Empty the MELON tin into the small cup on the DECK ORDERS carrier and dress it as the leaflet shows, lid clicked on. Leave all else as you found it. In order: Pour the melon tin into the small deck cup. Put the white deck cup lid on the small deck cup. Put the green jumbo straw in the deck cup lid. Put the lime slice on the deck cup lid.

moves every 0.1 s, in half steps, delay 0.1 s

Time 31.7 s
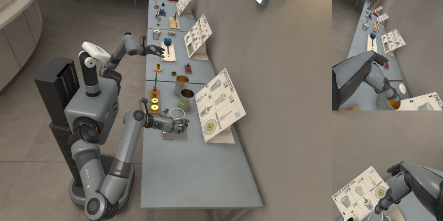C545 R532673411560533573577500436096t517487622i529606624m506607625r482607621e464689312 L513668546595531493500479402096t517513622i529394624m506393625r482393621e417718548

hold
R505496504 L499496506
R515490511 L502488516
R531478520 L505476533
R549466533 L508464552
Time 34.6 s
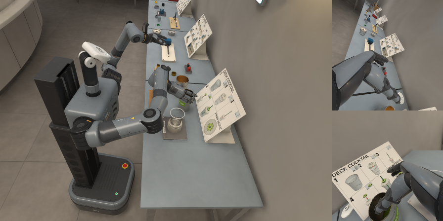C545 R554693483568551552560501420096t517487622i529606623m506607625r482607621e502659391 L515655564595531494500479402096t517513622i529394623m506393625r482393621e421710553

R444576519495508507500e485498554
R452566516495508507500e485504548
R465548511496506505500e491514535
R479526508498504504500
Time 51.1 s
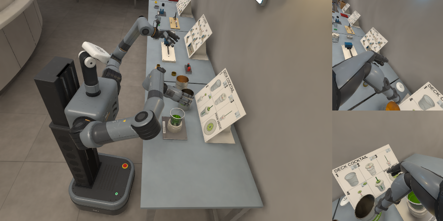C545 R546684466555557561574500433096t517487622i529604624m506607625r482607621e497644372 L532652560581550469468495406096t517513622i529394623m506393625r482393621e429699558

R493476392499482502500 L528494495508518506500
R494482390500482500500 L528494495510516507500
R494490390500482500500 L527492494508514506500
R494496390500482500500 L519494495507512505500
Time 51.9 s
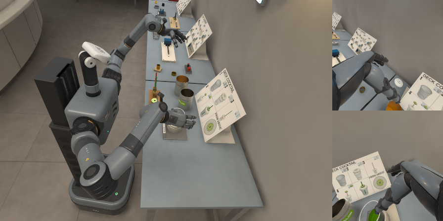C545 R542680419537558573589500454096t517487622i529604624m506607625r482607621e465652319 L540651558571559461452500413096t517513622i529394623m506393625r482393621e435691560

R495510397502484501500
R496508411500484500500
R499506432500488500500
R501502457
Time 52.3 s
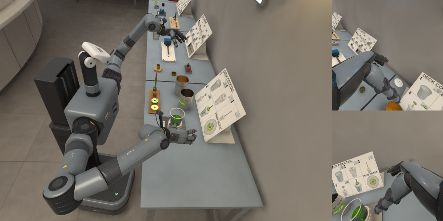C545 R541682398528558577594500465096t517487622i529604624m506607625r482607621e441656310 L540651558571559461452500413096t517513622i529394623m506393625r482393621e435691560

R501502478500496500500
hold
hold
hold
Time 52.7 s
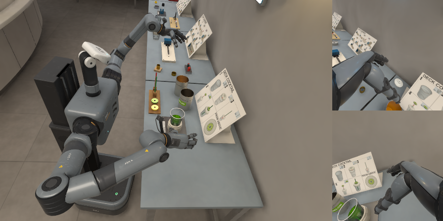C545 R541682394527557577595500467096t517487622i529604624m506607625r482607621e436657309 L540651558571559461452500412096t517513622i529394623m506393625r482393621e435691560

R500498500 L500496500
R500486500e500484500 L500486500e498486499
R500472500e500466500 L500472500e498472499
R500458500e500454500 L498458499e498460499
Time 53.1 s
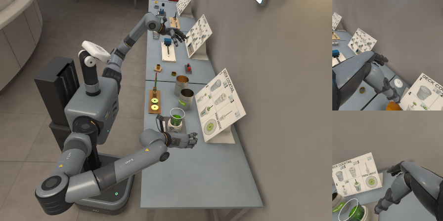C545 R541680394527557577595500468096t517487622i529604624m506607625r482607621e436656309 L540648558571559461452500412096t517513622i529394623m506393625r482393621e435689560

R500450500e499452502 L498448499e500452500
R500448500e499458502 L500446500e502450501
R500456500e500464500 L500458500e502460501
R500462500e500464500 L500464500e500464500
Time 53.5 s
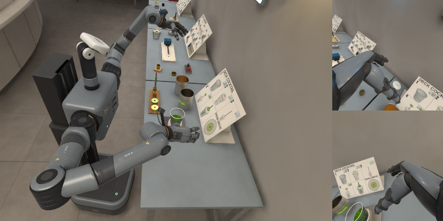C545 R541669394527557577595500468096t517487622i529604624m506607625r482607621e436646309 L540638558571559461452500412096t517513622i529394623m506393625r482393621e436679560

R500462500e500462500 L500464500e500464500
R500462500e500462500 L500460500e500462500
R498462499e500462500 L500462500e500464500
R500460500e500460500 L500460500e498462499
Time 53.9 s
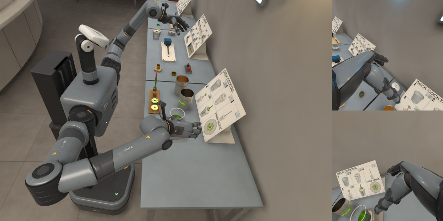C545 R541661394527557577595500468096t517487622i529604624m506607625r482607621e436638309 L540630558571559461452500412096t517513622i529394623m506393625r482393621e436671560

R500462500e500460500 L500462500e498462499
R500464500e500462500 L500464500e498464499
R500474500e500464500 L500474500e494470499
R500486500e500476500 L500486500e494484499
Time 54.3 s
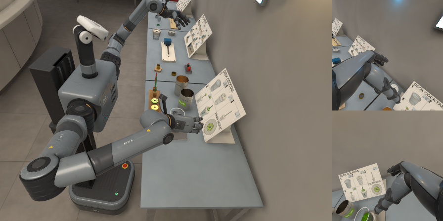C545 R541653394527557577595500468096t517487622i529604624m506607625r482607621e436630309 L540622558571559461452500412096t517513622i529394623m506393625r482393621e436663560

hold
hold
hold
hold
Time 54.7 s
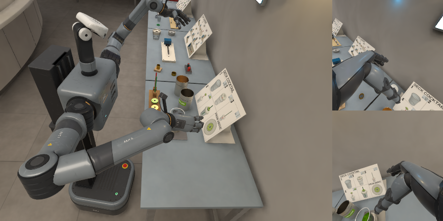C545 R541652394527557577595500468096t517487622i529604624m506607625r482607621e436627309 L540621558571559461452500412096t517513622i529394623m506393625r482393621e435661560

hold
B500500497
B500500491
B500500482
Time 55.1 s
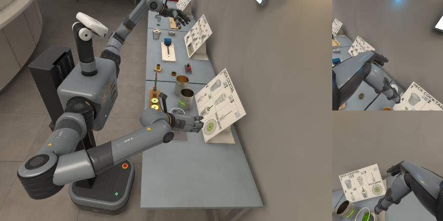C545 R541652393527557577594500467096t517487622i529604624m506607625r482607621e436627309 L541621558571559461451500413096t517513622i529394623m506393625r482393621e435661560

B500500473
R500500496 L502500496 B500500466
B500500459
R499500497 B500500453
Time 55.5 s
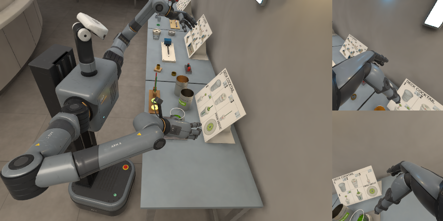C545 R537652383533558575591500459096t517487622i529604624m506607625r482607621e427627308 L551621547567559455444500417096t517513622i529394623m506393625r482393621e444661559

L501498498 B500500446
B500500441
B500500435
L499500497 B500500430
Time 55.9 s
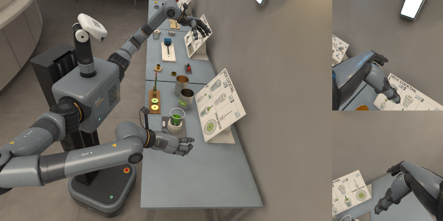C545 R527652364545558568583500445096t517487622i529604624m506607625r482607621e407627308 L568621523559559444431500427096t517513622i529394623m506393625r482393621e463660553

R498500499 B500500426
B500500423
R498500499 B500500420
R498500499500502500500 B500500418
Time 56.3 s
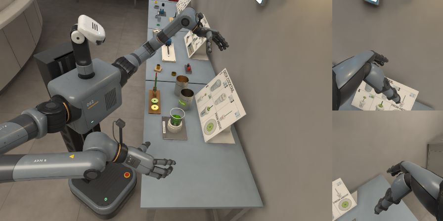C545 R508652341559557556569500428096t517487622i529604624m506607625r482607621e379627314 L584621487545559433417500445096t517513622i529394623m506393625r482393621e488661540

B500500415
B500500415
B500500415
B500500416
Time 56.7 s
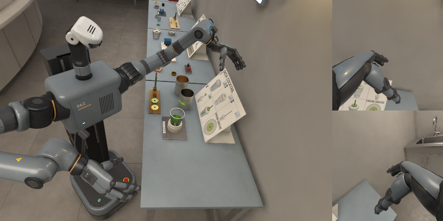C545 R482652322572557539548500412096t517487622i529604624m506607625r482607621e351627327 L592621444527559424406500467096t517513622i529394623m506393625r482393621e512660520

L500498500 B500500417
B500500420
B500500423
B500500427
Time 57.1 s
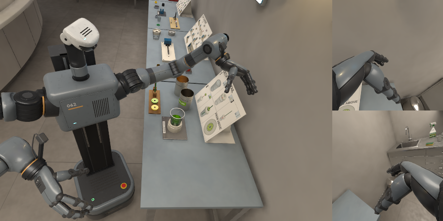C545 R452652309579557521525500403096t517487622i529604624m506607625r482607621e326627347 L589621402507559420400500491096t517513622i529394623m506393625r482393621e530660494

B500500432
L499500502 B500500437
B500500442
B500500449
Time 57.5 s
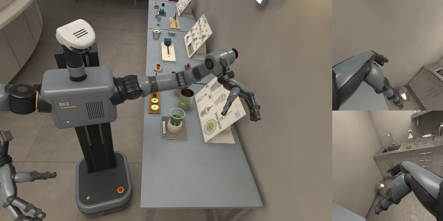C545 R427652305582557504506500400096t517487622i529604624m506607625r482607621e310627368 L579621368491559420401500511096t517513622i529394623m506393625r482393621e540660469

R502498501 L501500503 B500500455
B500500462
B500500470
R502500501 B500500478
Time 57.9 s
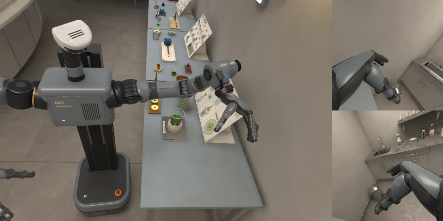C545 R410652305582557494493500400096t517487622i529604624m506607625r482607621e302627383 L569621348481559422403500524096t517513622i529394623m506393625r482393621e543661452

R502500501500498500500 L501500503 B500500485
R503500499 L503500503
B496500498
B486500501
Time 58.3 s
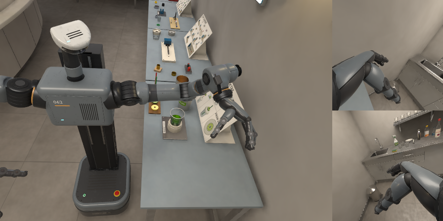C545 R405652305581557491490500401096t517487622i529604624m506607625r482607621e299627389 L565621343478559422404500527096t517513622i529394623m506393625r482393621e544661446

B473500500
B461500500
B451500500
B443500500
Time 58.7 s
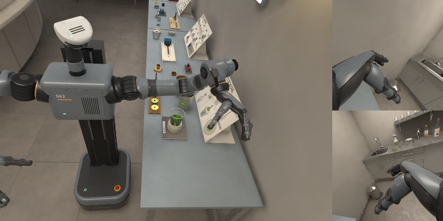C545 R404652318581558492490500401096t517487622i529604624m506607625r482607621e298627399 L564621355478559422404500527096t517513622i529394623m506393625r482393621e543661456

R500498504 B438500500
B437500500
B437500500
B441500500
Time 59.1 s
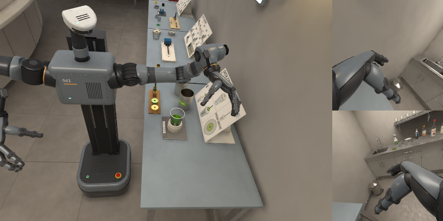C545 R401652345581557491490500401096t517487622i529604624m506607625r482607621e296627425 L562621382478559422404500527096t517513622i529394623m506393625r482393621e540661482

B447500499
B456500499
B466500499
B478500500
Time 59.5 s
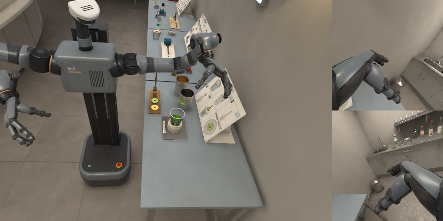C545 R399652367581557491489500401096t517487622i529604624m506607625r482607621e293627448 L559620405478559422404500528096t517513622i529394623m506393625r482393621e538661505

hold
B498500505
B501500514
B501500526
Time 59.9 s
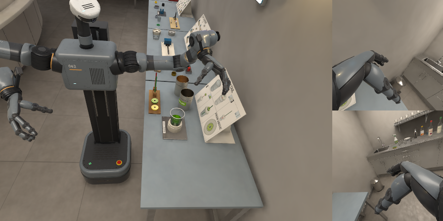C545 R399652370581557492490500400096t517487622i529604624m506607625r482607621e293627453 L559621408478559422404500527096t517513622i529394623m506393625r482393621e537661511

L501498507 B500500537
R504498506 L503498508 B499500546
L502500505 B500500554
L502500501 B500500561
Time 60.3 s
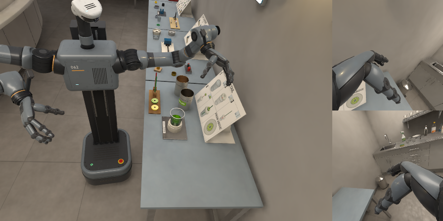C545 R414652370582557501502500400096t517487622i529604624m506607625r482607621e298627442 L569621427487559420401500516096t517513622i529394623m506393625r482393621e535661523

B500500567
R501500498 B500500572
L500500504 B500500577
R501498503 B500500580
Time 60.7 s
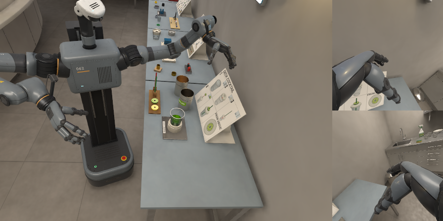C545 R441652373580557518522500402096t517487622i529604624m506607625r482607621e311627421 L581621460504559419400500495096t517513622i529394623m506393625r482393621e528661547

B500500581
R500500500 B500500582
B500500580
B500500578
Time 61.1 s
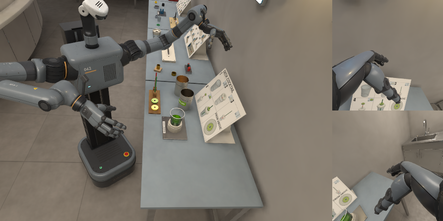C545 R471652384573558537545500411096t517487622i529604624m506607625r482607621e333627399 L585621503523559423404500471096t517513622i529394623m506393625r482393621e513661574

B500500573
B500500569
B500500562
B500500555
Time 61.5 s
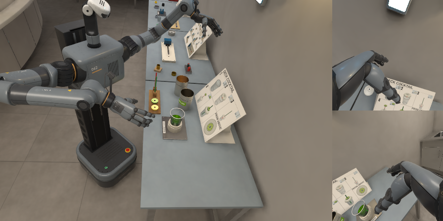C545 R494652400563558552563500422096t517487622i529604624m506607625r482607621e358627384 L580621540539559429413500451096t517513622i529394623m506393625r482393621e494661595

L499500497 B500500546
B500500538
R497500497 L499498497 B500500527
L500498496 B500500517
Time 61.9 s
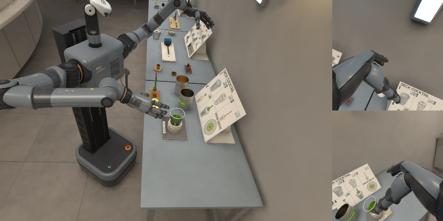C545 R507652412556558559573500431096t517487622i529604624m506607625r482607621e375627378 L573621562548559435420500440096t517513622i529394623m506393625r482393621e479661606

R497500497 B500500507
L502500496
hold
hold
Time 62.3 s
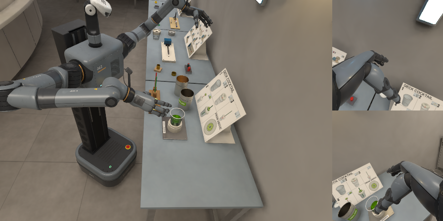C545 R508652413555557561574500433096t517487622i529604624m506607625r482607621e378627377 L572621565550559436421500438096t517513622i529394623m506393625r482393621e476661608

hold
L507510499502502501500t500498501i500502501m500502500r500502500
L515522496505504502500t500493502i499507501m500508500r501508500
L527542492511508505500t500489501i499511501m500512500r501512500
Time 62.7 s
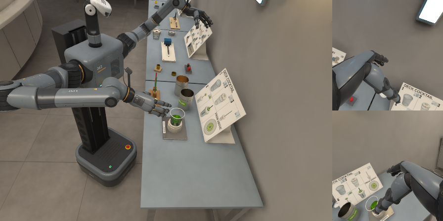C545 R508652413555557561574500433096t517487622i529604624m506607625r482607621e378627377 L573622565549560436420500439096t517511622i529395624m506394625r482395621e476661608

L540560489517510505500t500489501i499512500m500512500r501512500
L551574488519512506500t500488500i499511500m500512500r501512500
L554582487521514507500t500489500i499512500m500512500r501512500
L552586486521516507500t500489500i500505500m500511500r501510500
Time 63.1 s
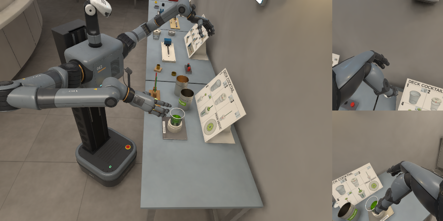C545 R508652413555557561574500433096t517487622i529604624m506607625r482607621e378627377 L582636562541570441416504446069t517497624i527411625m506410625r484411621e477660608

L550588485521516507500t500496500i500505500m500505500r500505500
L549588487523514508500t500497500i500504500m500503500r500503500
L547588488523514508500t500498500i500502500
L545590487521514507500t500486499i499507500m500505500
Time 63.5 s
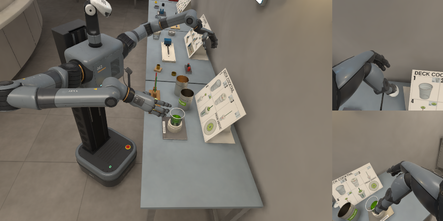C545 R508652413555557561574500433096t517487622i529604624m506607625r482607621e378627377 L593656560529581450410506458054t517489624i527418625m506418625r484418621e481657606

L546592485521514507500t499500500i500501500m500501500e525468487
L544594484523516508500t500502500m500499500
L541592485521516507500
L537582486519514506500
